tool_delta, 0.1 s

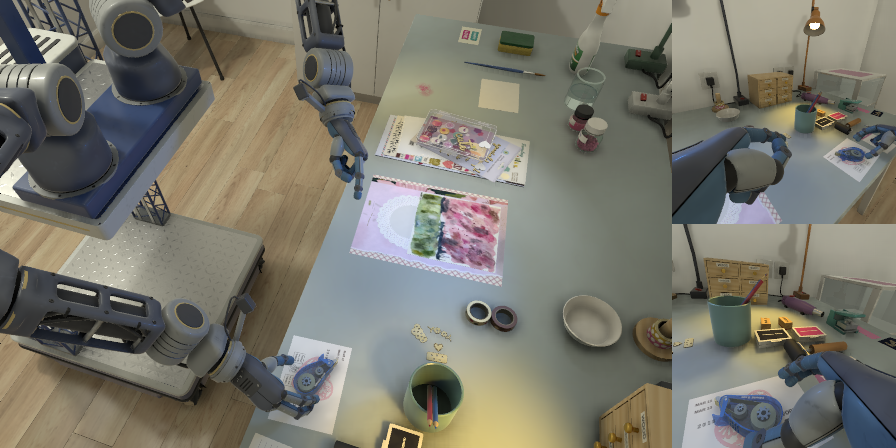R -66 774 281, 58 75 33, 50 0 -87, 64, tips 13 1 105, 20 77 106, 5 78 105, -9 34 55. L -9 642 591, -40 64 -65, -85 0 52, 0, tips 28 -66 79, 24 -92 102, 5 -34 54, -8 -32 49. Camera 817, -1 79 61, 100 1 0

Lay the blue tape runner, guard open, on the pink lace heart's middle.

R511500462500500500499t500500500i500500500m500500500r500500500 L500500500t500499500i500500500m500500501r500500501
